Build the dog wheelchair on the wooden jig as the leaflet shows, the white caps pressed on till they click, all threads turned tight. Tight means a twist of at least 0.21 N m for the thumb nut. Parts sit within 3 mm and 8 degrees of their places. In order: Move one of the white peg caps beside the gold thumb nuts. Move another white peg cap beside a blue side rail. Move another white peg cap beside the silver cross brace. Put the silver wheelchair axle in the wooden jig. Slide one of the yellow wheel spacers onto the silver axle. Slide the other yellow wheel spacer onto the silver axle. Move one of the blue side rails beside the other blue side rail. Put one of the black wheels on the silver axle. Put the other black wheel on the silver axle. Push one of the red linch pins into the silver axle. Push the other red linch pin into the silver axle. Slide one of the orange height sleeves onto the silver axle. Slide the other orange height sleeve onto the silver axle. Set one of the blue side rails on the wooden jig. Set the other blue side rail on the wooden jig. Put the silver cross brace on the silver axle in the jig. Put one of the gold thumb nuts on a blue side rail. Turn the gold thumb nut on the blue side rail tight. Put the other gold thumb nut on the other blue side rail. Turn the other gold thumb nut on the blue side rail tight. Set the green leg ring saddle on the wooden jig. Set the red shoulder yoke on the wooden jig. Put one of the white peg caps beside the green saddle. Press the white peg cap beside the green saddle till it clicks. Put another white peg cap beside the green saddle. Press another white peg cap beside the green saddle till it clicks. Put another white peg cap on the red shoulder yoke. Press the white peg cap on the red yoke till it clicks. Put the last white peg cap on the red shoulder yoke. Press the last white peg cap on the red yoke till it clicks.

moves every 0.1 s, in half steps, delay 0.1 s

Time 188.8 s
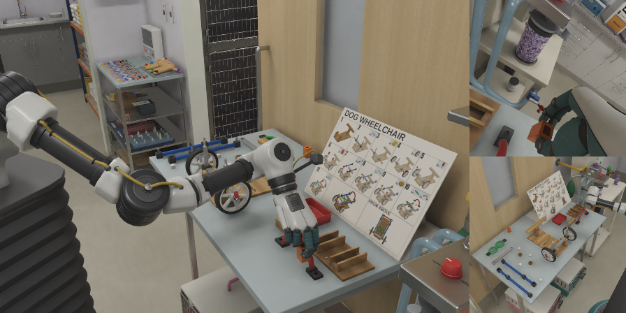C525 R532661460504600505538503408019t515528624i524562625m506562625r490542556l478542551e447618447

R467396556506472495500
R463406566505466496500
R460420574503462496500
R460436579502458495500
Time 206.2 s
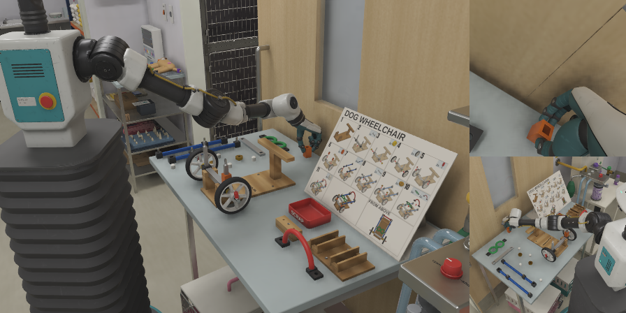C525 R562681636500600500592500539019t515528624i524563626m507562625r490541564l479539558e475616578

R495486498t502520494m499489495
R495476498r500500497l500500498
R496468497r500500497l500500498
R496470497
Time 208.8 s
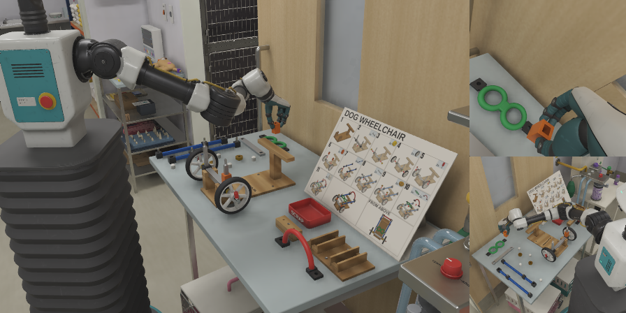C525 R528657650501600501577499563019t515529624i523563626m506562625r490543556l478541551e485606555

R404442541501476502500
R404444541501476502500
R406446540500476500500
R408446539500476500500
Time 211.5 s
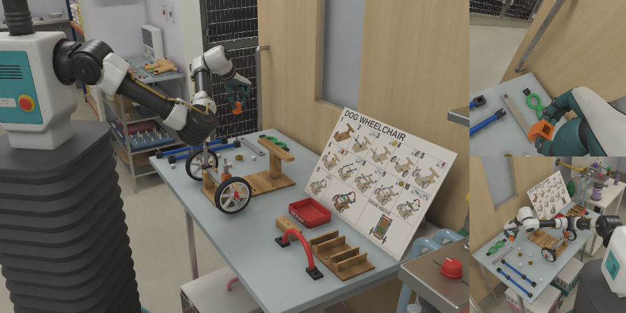C525 R497636641501600501566499575019t515529624i523563626m506562625r490543556l478541551e464620549

B493535426
B493533430
B493530437
B494525447
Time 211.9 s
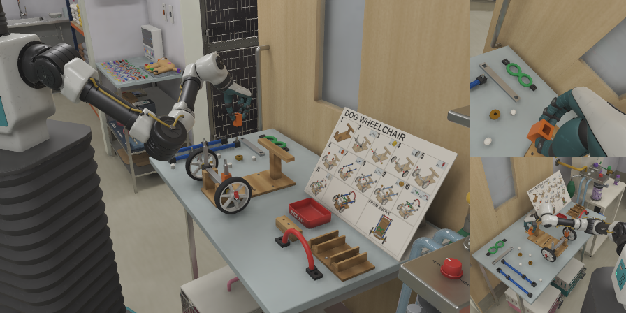C525 R496636608501600501581498559019t515529624i523563626m506562625r490543556l478541551e445619526

B496520459
B497513472
B498506487
hold
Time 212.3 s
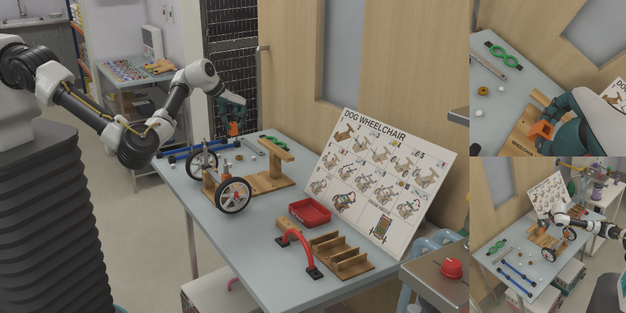C525 R493636589501600501588498547019t515529624i523563626m506562625r490543556l478541551e430619514

hold
hold
hold
hold
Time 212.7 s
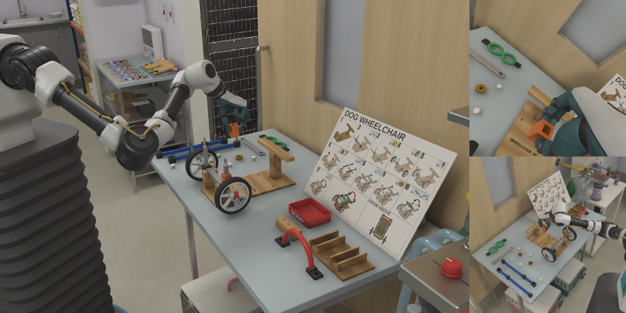C525 R494637589501600501588499547019t515529624i523563626m506562625r490543556l478541551e430619514

hold
hold
hold
R467496496
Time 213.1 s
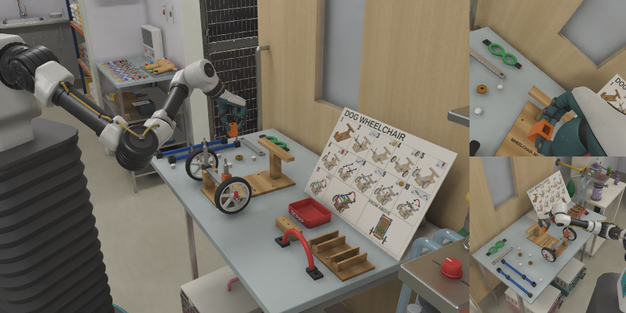C525 R493636589501600501588499547019t515529624i523563626m506562625r490543556l478541551e430620514

R433496490
R412496487500498500500
R414496487
R432496492
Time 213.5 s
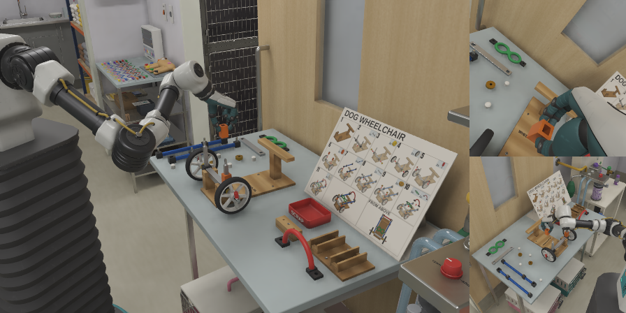C525 R483636587501600501588498548019t515529624i523563626m506562625r490543556l478541551e430614504

R452498496t501520494i499491497l500501500e524386442
R461500503501498502500e532370456
R469500506e517430481
R478500506e498508501
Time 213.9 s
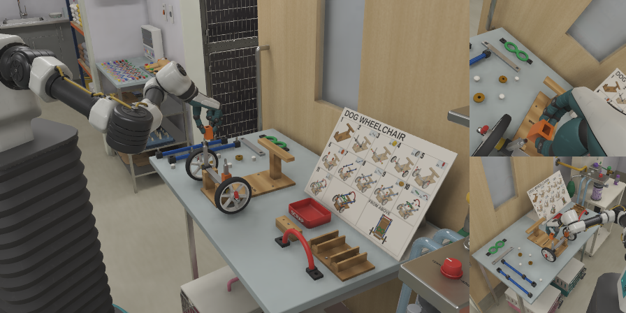C525 R472636585501600501588498548019t515528624i523562625m506562625r490543556l478542551e434594492

Re492534502
hold
R499496503
hold
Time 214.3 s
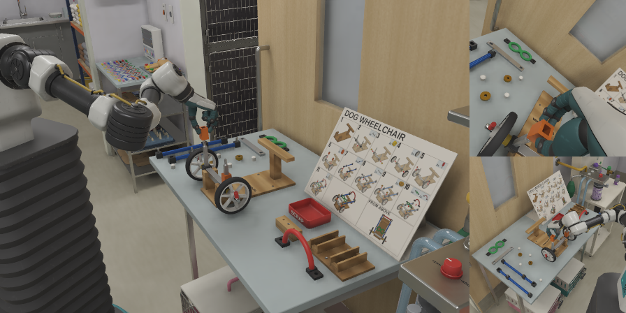C525 R469636585501600502587499549019t515528624i523562625m506562625r490543556l478542551e434596492

hold
R497498504500500500500e499516503
Re495524503
R496504502499502498500
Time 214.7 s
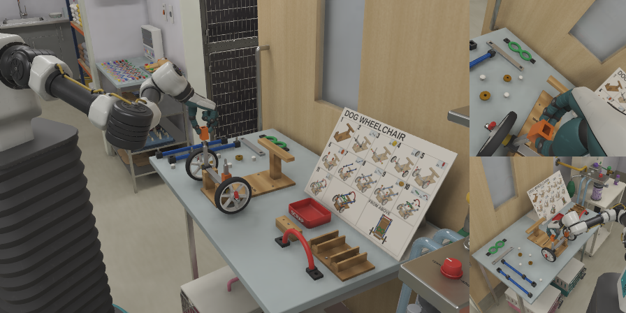C525 R469637585501600501587499548019t515528624i523562625m506562625r490543556l478542551e433597493

R498510501e486538504
R499514503e486540507
R500512504e486538509
R500514504e481542511
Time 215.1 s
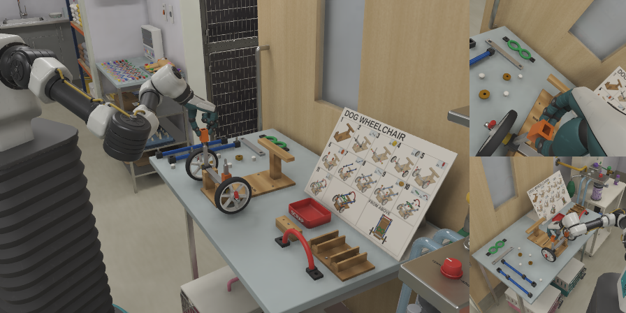C525 R469639585501600501588498548019t515528624i523562625m506562625r490543556l478542551e431604493

R499518503e477546511
R497518504e478540510
R497516504
R497510504
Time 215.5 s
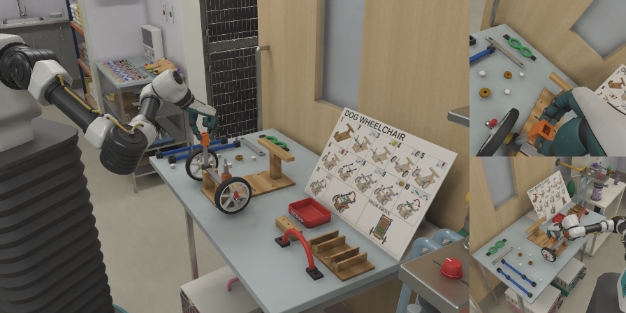C525 R469642585501600501588498548019t515528624i523562625m506562625r490543556l478542551e426615496

hold
hold
hold
hold
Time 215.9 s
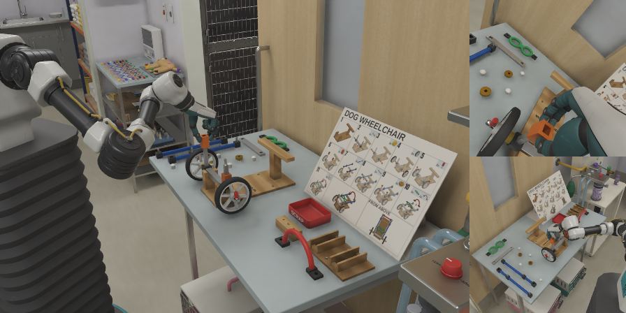C525 R469643585501600501588498548019t515528624i523562625m506562625r490543556l478542551e425616497

hold
R500498504
hold
hold
hold
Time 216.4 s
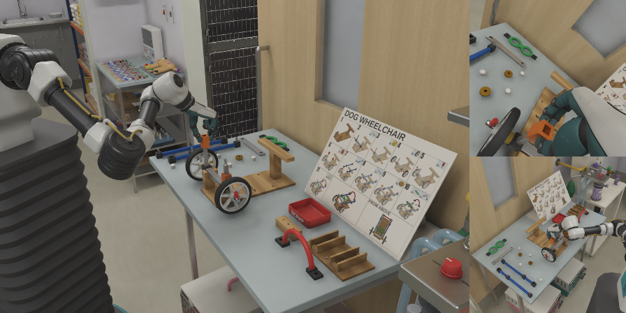C525 R470644585501600501588498548019t515528624i523562625m506562625r490543556l478542551e425616497

R497512504
R497528504
R497538504
R499538503
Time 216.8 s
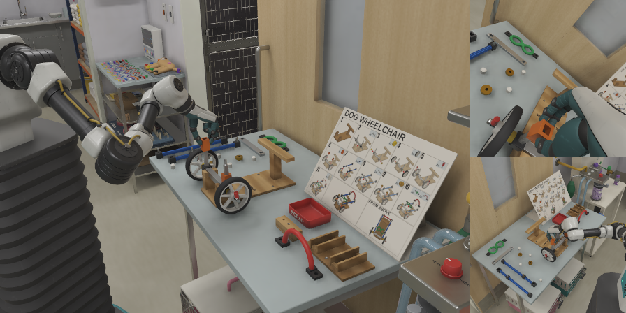C525 R469648585501600501588498548019t515528624i523562625m506562625r490543556l478542551e421623499

R499538503
R499538503
R497536504
R498534501
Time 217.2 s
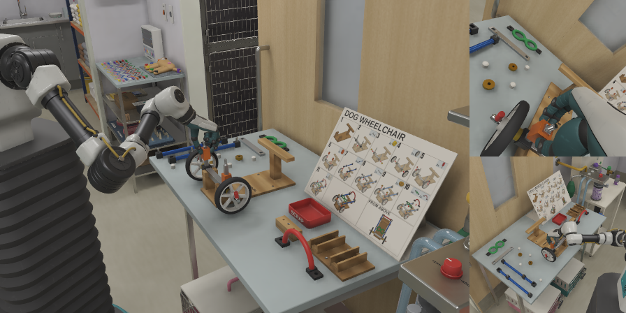C525 R469656585501600501588498548019t515528624i523562625m506562625r490543556l478542551e414630502

R498526501
R499518503
hold
hold
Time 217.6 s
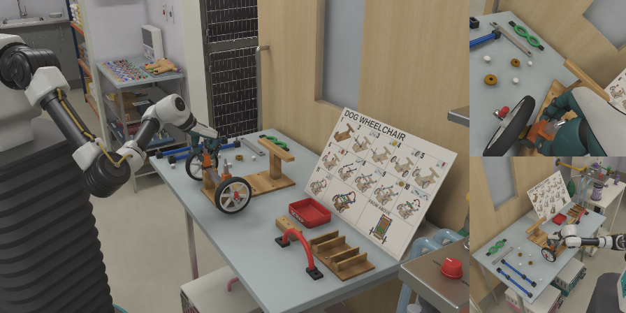C525 R469661585501600501588498548019t515528624i523562625m506562625r490543556l478542551e411633503

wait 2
Rt501515496i500494498m499492497
Rt500505499i500498499m500497499
Rt500499500i500501500m500501500
Rt500497500i499503500m500503500
Rt500495500i499505500m500505500
Rt500493500i500508500m500510500r500498504l500498503
Rt500496500i500506500m500507500r500499504l500499503
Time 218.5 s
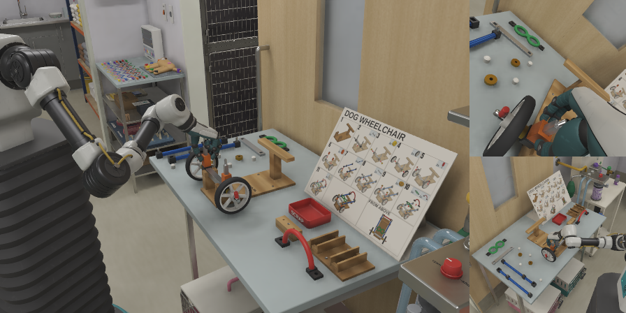C525 R470661585501600501588498548025t515525624i523565625m506565625r490543556l478542551e411633503

Rt500499500r500498507l501498505
R499492503i500501500l501499502
R499472503r500500504l501498504
R498450501t500501500r500500502
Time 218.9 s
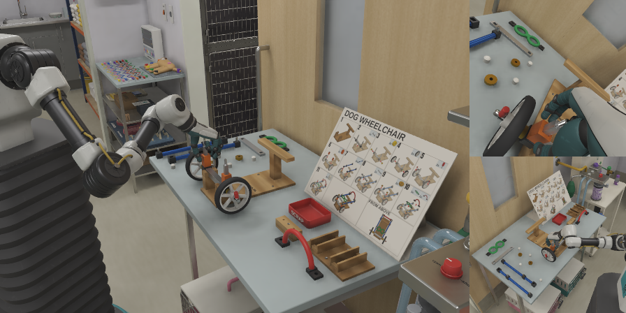C525 R470660585501600501588498548035t515521624i523571625m506572625r490541563l479540555e412632503

R498438501r500500502
R496436502r500500502l500500502
R497436504r500500502
R497440504
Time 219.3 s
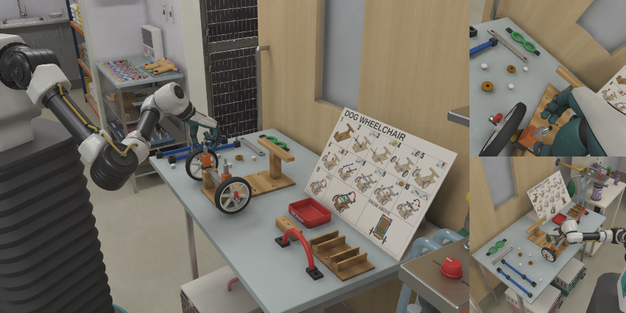C525 R469648585502600501588498548034t515522624i523571625m506572625r490541565l479539559e422621499

R497460504
R497482504
hold
hold
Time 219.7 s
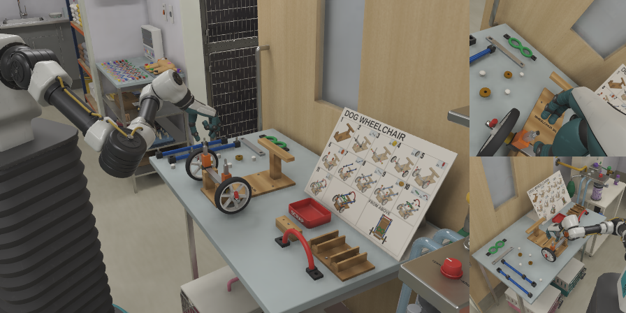C525 R469642585501600501588498548034t515522624i523571625m506572625r490541566l479539559e426615497

hold
R497492517500492500500
R498484532500482500500
R494482549500470500500
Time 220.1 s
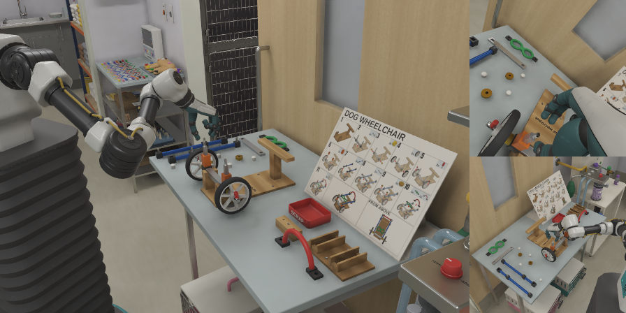C525 R469641587501600501586498551034t515522624i523571625m506572625r490541566l479539559e426616498

R492484559500462500500
R490486567500458500500
R490486567500458500500
R489486565499458498500
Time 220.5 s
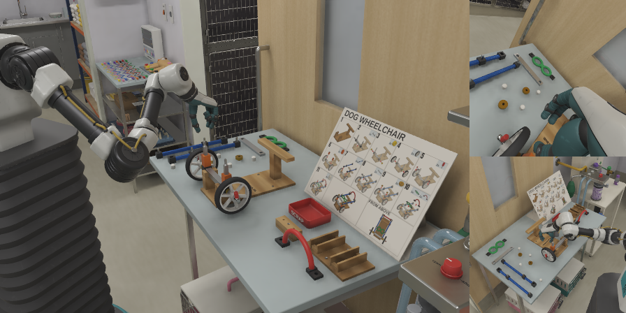C525 R468638598501600501570499571034t515522624i523571625m506572625r490541566l479539559e423627512

R491486564499458498500
R491488564500460500500
R492490563500460500500
R490492562500458500500
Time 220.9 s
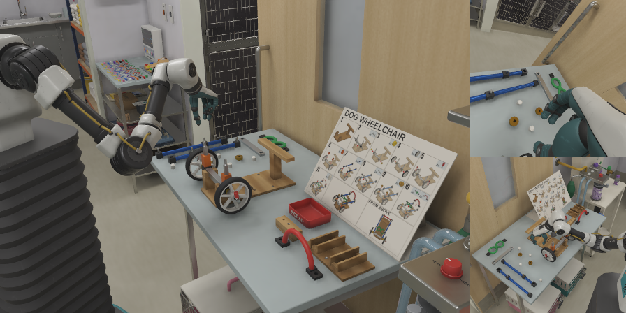C525 R466636611500600501547499588034t515522624i523571625m506572625r490541566l479539559e421633531

R490494562499458498500
R490498562499458498500
R490504562500458500500
R490510562500458500500
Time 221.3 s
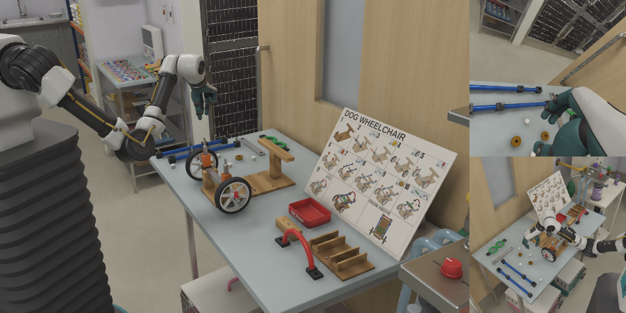C525 R465636624500600500519500598034t515522624i523571625m506572625r490541566l479539559e420633547

R490516562500458500500
R489524561500460500500
R490534562502460499500
R490552562502458499500
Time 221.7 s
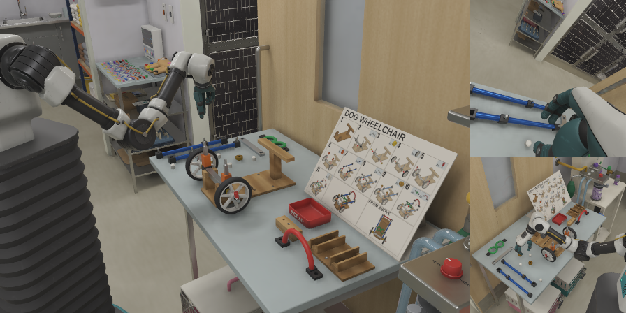C525 R463641636500600500490500599034t515522624i523571625m506572625r490541566l479539559e419629562

R489568561499458498500
R490588553499464498500
R492598544501470497500
R493592528502480499500
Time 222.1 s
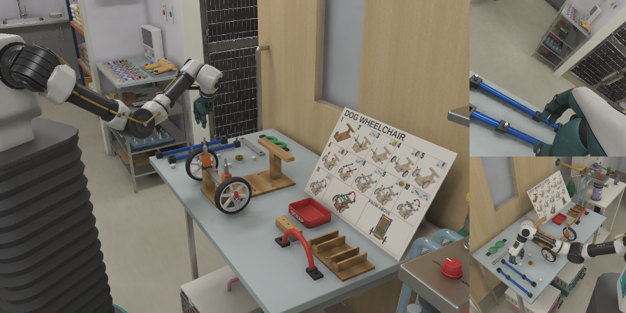C525 R462659649500600500461500592034t515522624i523571625m506572625r490541566l479539559e416623576

R494576516502488499500
R496552506
R496532502
R497514499499500498500
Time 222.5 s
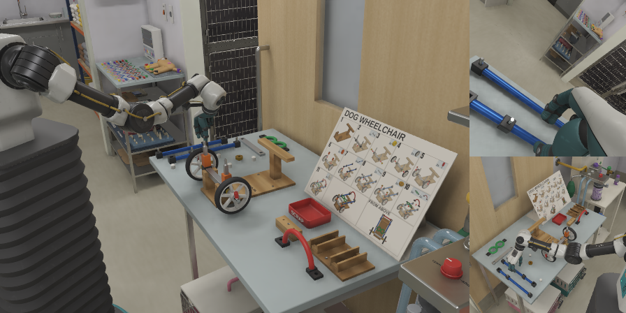C525 R461671652500600500456500590034t515522624i523571625m506572625r490541566l479539559e415621579

hold
hold
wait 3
R498494496
hold
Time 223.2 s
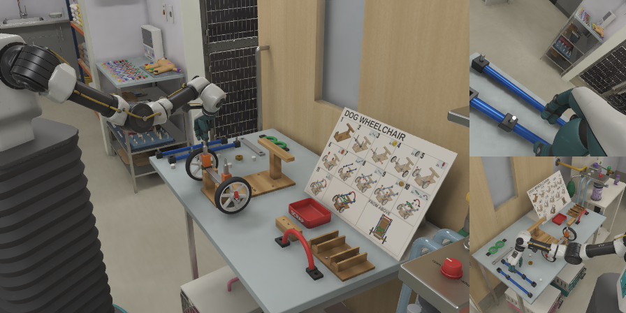C525 R461673652500600500456500590034t515522624i523571625m506572625r490541566l479539559e415621579

R496496497
hold
hold
hold
R497516499
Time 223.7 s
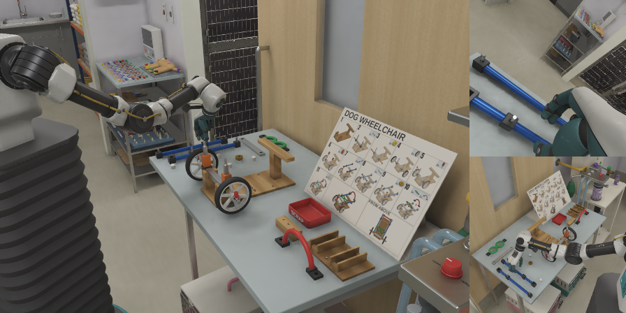C525 R461672651500600500456500590034t515522624i523571625m506572625r490541566l479539559e415622579

R496538497
R495548498
R496542500
R496532500
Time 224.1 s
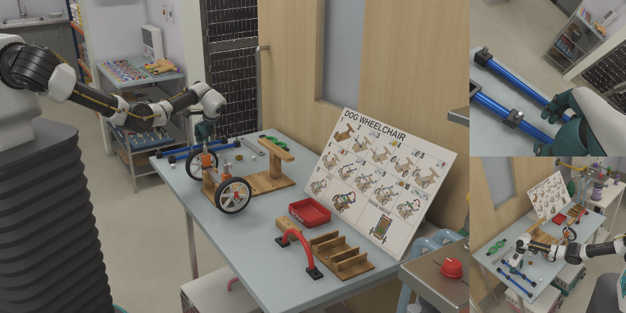C525 R461679651500600500456500590034t515522624i523571625m506572625r490541566l479539559e415621580

R497524499
hold
R497500499
hold
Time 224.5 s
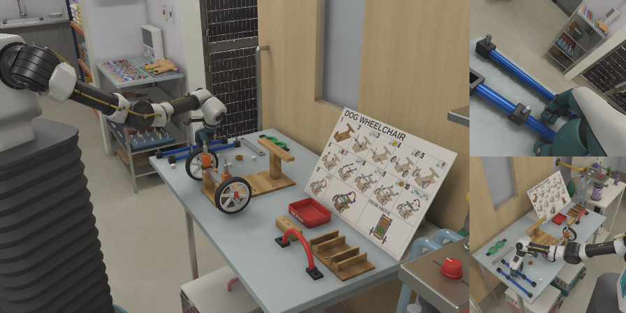C525 R461685651500600500456500590034t515522624i523571625m506572625r490541566l479539559e415620581

Rt500505500i500495500m500495500
hold
Rt500505500i500495500m500495500
Rt500505500i500495500m500495500
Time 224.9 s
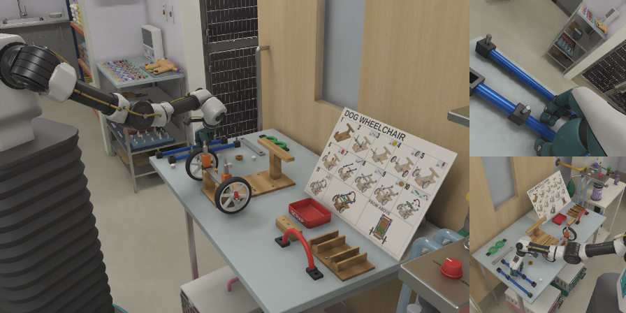C525 R461685651500600500456500590026t515526624i523567625m506567625r490541566l479539559e415620581

Rt500504500i500495500m500495500
Rt500504500i500495500m500495500
Rt500504500i500495500m500495500
Rt500505500i500495500m500495500
